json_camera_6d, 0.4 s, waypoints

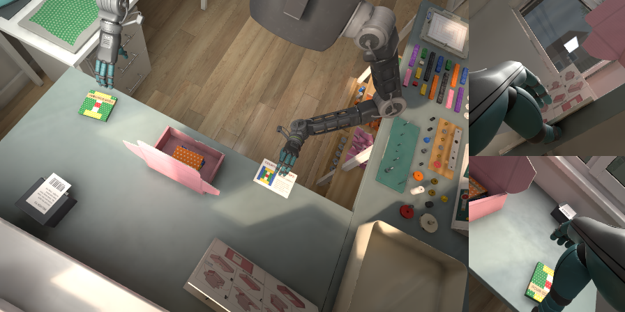R -406 -295 974, -15 40 90, -24 87 -43, 96, tips 15 -22 117, 21 116 118, 4 116 119, -12 117 116. L 169 56 1093, -46 89 3, 6 -1 100, 39, tips 15 -18 125, 21 -71 125, 4 -74 125, -13 -71 121. Base. Camera 1814, 13 -34 -93
{"right": {"position": [-0.406, -0.295, 0.974], "rotation": [0.959, 0.280, 0.040, -0.237, 0.874, -0.425], "gripper": 0.096, "thumb": [0.015, -0.022, 0.117], "index": [0.021, 0.116, 0.118], "middle": [0.004, 0.116, 0.119], "ring": [-0.012, 0.117, 0.116]}, "left": {"position": [0.169, 0.056, 1.093], "rotation": [-0.886, -0.462, 0.050, 0.060, -0.007, 0.998], "gripper": 0.039, "thumb": [0.015, -0.018, 0.125], "index": [0.021, -0.071, 0.125], "middle": [0.004, -0.074, 0.125], "ring": [-0.013, -0.071, 0.121]}, "base": [0.000, 0.000, 0.000]}

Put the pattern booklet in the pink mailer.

{"right": {"position": [-0.406, -0.295, 0.974], "rotation": [0.959, 0.279, 0.043, -0.235, 0.874, -0.425], "gripper": 0.096, "thumb": [0.015, -0.022, 0.117], "index": [0.021, 0.116, 0.118], "middle": [0.004, 0.116, 0.119], "ring": [-0.012, 0.118, 0.115]}, "left": {"position": [0.171, 0.055, 1.091], "rotation": [-0.886, -0.462, 0.051, 0.060, -0.006, 0.998], "gripper": 0.025, "thumb": [0.015, -0.025, 0.125], "index": [0.021, -0.063, 0.125], "middle": [0.004, -0.065, 0.125], "ring": [-0.013, -0.062, 0.121]}, "base": [0.000, 0.000, 0.000]}
